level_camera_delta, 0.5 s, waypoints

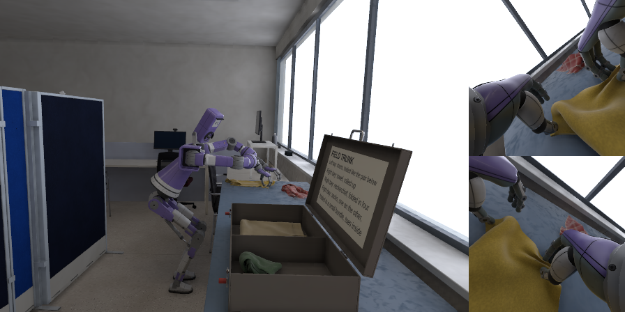R 261 528 2403, 0 100 0, 95 0 -30, 16, tips 16 35 122, 21 64 124, 4 68 124, -13 67 121. L 351 513 2526, 33 91 -26, -73 42 54, 51, tips 15 -14 125, 21 -79 126, 4 -80 125, -12 -80 122. Base. Camera 543, 0 12 99, 100 -3 0

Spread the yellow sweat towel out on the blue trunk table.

R499504500500500501520t499485503i500508501m500504502r500506500 L501501500500500500501t499501500i500500500r500500500 B500500500
